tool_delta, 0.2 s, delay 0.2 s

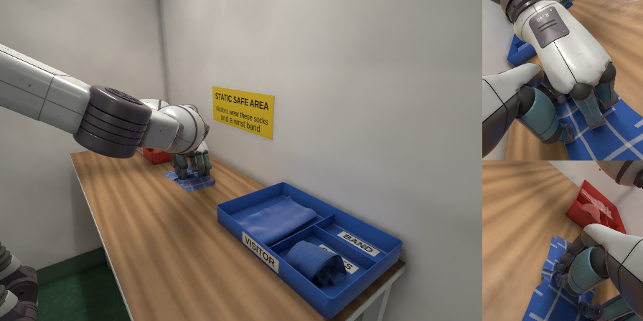R -245 457 1010, 2 100 3, -59 -1 81, 1, tips 22 48 151, 29 69 153, 6 71 153. L -185 456 1050, -3 100 -3, -59 0 81, 47, tips 21 -24 153, 30 -92 154, 6 -92 154. Base. Camera 477, 0 36 93, 100 -1 0

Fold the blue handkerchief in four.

R500498508501500500507t499495502i500503501m500500500 L499501508500501500504t498502500i500500500m500497501 B500500500
